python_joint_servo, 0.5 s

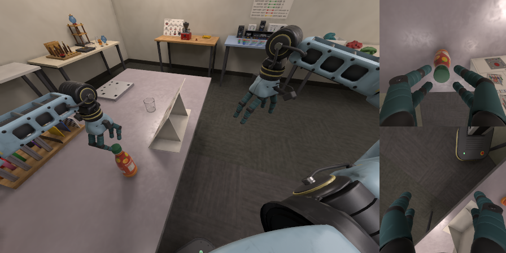R joints 12 102 4 112 -72 100 113, 374 -415 1115, 0 0 -100, 0 100 0, 112, tips 19 -66 131, 19 66 131, -19 66 131, -19 -66 131. L joints 92 19 -93 63 -87 89 2, 579 103 995, 0 0 -100, 74 -67 0, 40, tips 19 28 131, 19 -28 131, -19 -28 131, -19 28 131. Torso joints 723. Base. Camera 127 -37 1426, 64 -31 -71, -43 -90 0
right.servo_j([0.207, 1.788, 0.067, 1.955, -1.264, 1.742, 1.966])
right.gripper.move(0.112)
right.move_thumb(0.019, -0.066, 0.131)
right.move_index(0.019, 0.066, 0.131)
right.move_middle(-0.019, 0.066, 0.131)
right.move_ring(-0.019, -0.066, 0.131)
left.servo_j([1.611, 0.327, -1.622, 1.105, -1.523, 1.548, 0.042])
left.gripper.move(0.040)
left.move_thumb(0.019, 0.028, 0.131)
left.move_index(0.019, -0.028, 0.131)
left.move_middle(-0.019, -0.028, 0.131)
left.move_ring(-0.019, 0.028, 0.131)
torso.move(0.723)
base.move(0.000, 0.000, 0.000)

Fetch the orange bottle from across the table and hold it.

right.servo_j([0.206, 1.789, 0.068, 1.955, -1.264, 1.741, 1.966])
left.servo_j([1.560, 0.331, -1.646, 1.149, -1.548, 1.499, 0.084])
left.move_index(0.019, -0.029, 0.131)
left.move_middle(-0.019, -0.029, 0.131)
base.move(0.000, 0.000, -0.001)
